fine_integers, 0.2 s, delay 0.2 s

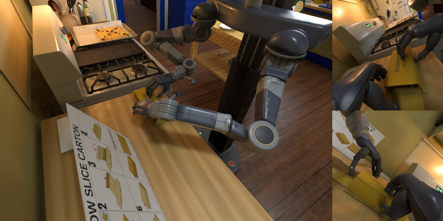R 421 -133 939, 61 -4 -79, 79 -5 61, 33, tips 15 24 124, 21 71 125, 4 73 125, -12 71 122, -27 73 109. L 504 -49 927, -13 -29 -95, -30 92 -24, 69, tips 16 -5 124, 21 -90 125, 4 -89 125, -12 -89 122, -28 -91 108. Base. Camera 756 466 1499, -41 -59 -69, -83 55 2
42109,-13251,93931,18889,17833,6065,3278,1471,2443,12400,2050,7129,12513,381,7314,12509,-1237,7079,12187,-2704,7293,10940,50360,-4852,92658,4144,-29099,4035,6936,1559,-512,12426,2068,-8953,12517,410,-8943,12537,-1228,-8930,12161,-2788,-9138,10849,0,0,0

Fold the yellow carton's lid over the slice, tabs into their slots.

42139,-13311,94507,18975,17917,5954,2844,1575,2542,12392,2142,7011,12494,386,6716,12531,-1234,7086,12184,-2712,7309,10940,50347,-4977,91906,4655,-28768,4323,7597,959,188,12326,2368,-8863,12519,413,-8922,12539,-1225,-8949,12161,-2773,-9103,10813,-19,-9,0
